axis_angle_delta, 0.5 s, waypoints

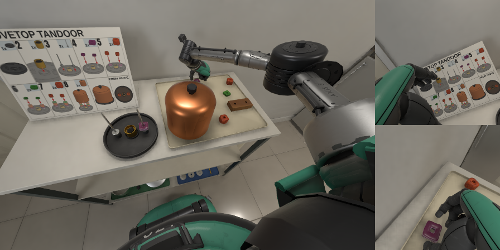R 692 -309 39, 35 3 -94, 5 -100 -1, 29, tips 15 16 124, 15 77 126, 6 44 74, -10 40 66, -21 39 59. L 396 271 365, 34 -25 -91, -94 0 -35, 96, tips 15 12 123, 21 -106 124, 4 -106 125, -13 -107 122, -28 -104 102. Base. Camera 147 -28 444, 53 -24 -81, -34 -94 6

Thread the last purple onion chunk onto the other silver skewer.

right position: 0.1 -0.2 -2.2; rotation: -0.09 -1.00 -0.03 0.2; gripper: 2.9; thumb: 0.0 0.2 0.0; index: 0.0 -0.1 0.0; middle: 0.0 0.0 0.0; ring: 0.0 0.0 0.0; little: 0.0 0.0 -0.1
left position: 0.0 0.0 0.0
base: 0.0 0.0 0.0
